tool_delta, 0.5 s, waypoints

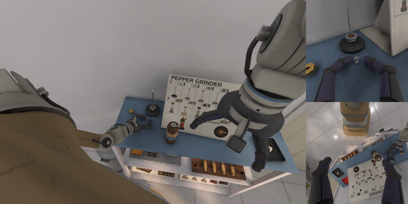R 157 306 142, 0 100 0, -75 0 66, 126, tips 0 -74 146, 0 74 147. L -36 701 474, 57 46 69, 77 0 -64, 30, tips 0 26 145, 0 -21 147. Base. Head 41 49. Camera 712, 0 76 65, 100 0 0

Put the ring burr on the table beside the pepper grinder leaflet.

R500500500500500500500 L509498494497500501499t500503500i500496499
